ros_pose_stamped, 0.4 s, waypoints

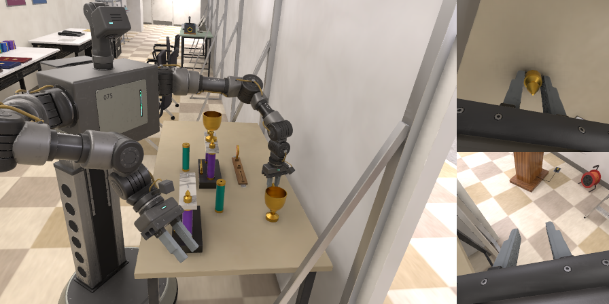R 616 -287 269, 82 -4 -57, 11 -97 22, 40. L 544 458 14, 0 0 -100, -56 -83 0, 27. Base. Camera 930 -713 786, -42 79 -45, 86 50 7
right_pose: {position: {x: 0.6156, y: -0.2866, z: 0.2689}, orientation: {x: 0.880, y: 0.099, z: 0.458, w: 0.073}}
right_gripper: {position: 0.0404}
left_pose: {position: {x: 0.5439, y: 0.4580, z: 0.0145}, orientation: {x: -0.957, y: 0.291, z: 0.000, w: 0.000}}
left_gripper: {position: 0.0266}
base: {forward: 0.0000, left: 0.0000, turn_left: 0.000}

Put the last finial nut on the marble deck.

right_pose: {position: {x: 0.6157, y: -0.2867, z: 0.2688}, orientation: {x: 0.880, y: 0.099, z: 0.458, w: 0.073}}
left_pose: {position: {x: 0.5402, y: 0.4519, z: 0.0423}, orientation: {x: -0.959, y: 0.283, z: 0.000, w: 0.000}}
left_gripper: {position: 0.0207}
